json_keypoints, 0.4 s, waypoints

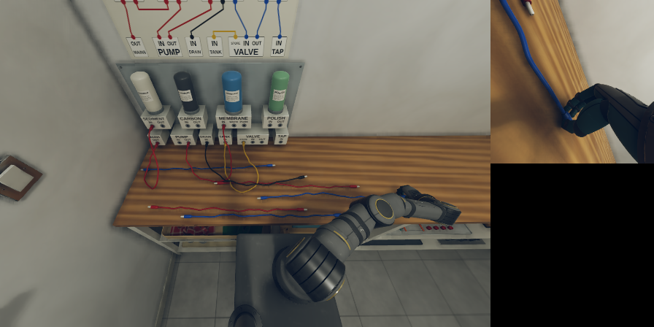R 365 -581 835, 19 -38 -91, 98 1 20, 11, tips 10 27 104, 21 50 106, 6 51 105. Base. Head 0 52. Camera 14 157 1537, 61 0 -79, 0 -100 0
{"arm": {"points": [342.5, -535.4, 943.9, 349.9, -580.8, 832.0, 380.2, -580.5, 838.1], "thumb": [10.3, 27.1, 103.8], "index": [20.7, 50.1, 105.7], "middle": [5.6, 51.2, 104.8]}, "base": [0.0, 0.0, 0.000], "head": [-0.001, 0.909]}

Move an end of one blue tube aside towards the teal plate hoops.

{"arm": {"points": [341.4, -518.9, 973.9, 343.3, -564.3, 860.9, 384.4, -564.0, 869.2], "thumb": [10.2, 20.0, 103.8], "index": [20.8, 58.2, 105.8], "middle": [5.5, 58.0, 105.0]}, "base": [0.1, 0.1, 0.000], "head": [-0.006, 0.907]}
